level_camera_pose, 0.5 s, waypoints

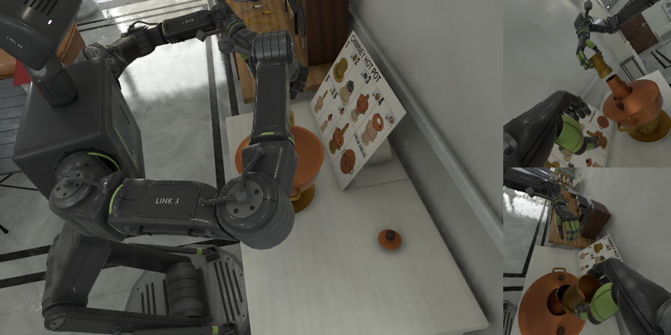R -20 541 703, -16 98 6, 39 1 92, 46, tips 15 16 124, 21 77 125, 4 76 125, -13 70 122, -28 88 110. L -68 630 952, 31 84 -44, -49 54 69, 42, tips 15 -18 125, 21 -75 125, 4 -75 125, -13 -76 122, -27 -78 109. Base. Camera 1623, -11 73 67, 99 15 0
R495635426484598506539501592046t500500500i500500500m500500500r500500500l500500500 L483658488531584456451554569042t500500500i500500500m500500500r500500500l500500500 B500500500

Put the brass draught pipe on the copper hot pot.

R490636431483598505531501595031t501520496i500487498m500492498r500501500l500501500
